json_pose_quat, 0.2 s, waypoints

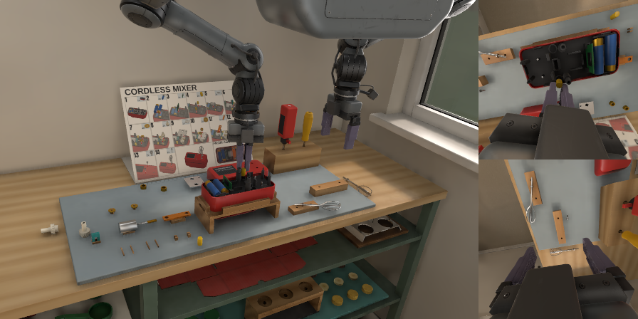R 254 -257 201, 0 0 -100, 100 5 0, 94. L 278 32 139, -13 4 -99, 33 94 0, 10. Base. Camera -599 491 642, 80 -41 -44, -42 -91 7
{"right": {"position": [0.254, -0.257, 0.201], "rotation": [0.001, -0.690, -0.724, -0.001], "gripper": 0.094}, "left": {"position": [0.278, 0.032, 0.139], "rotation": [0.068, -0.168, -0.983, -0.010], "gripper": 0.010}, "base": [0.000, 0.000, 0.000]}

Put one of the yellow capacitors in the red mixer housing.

{"right": {"rotation": [0.000, -0.691, -0.723, -0.001]}, "left": {"position": [0.276, 0.033, 0.136], "rotation": [0.068, -0.169, -0.983, -0.010], "gripper": 0.007}}
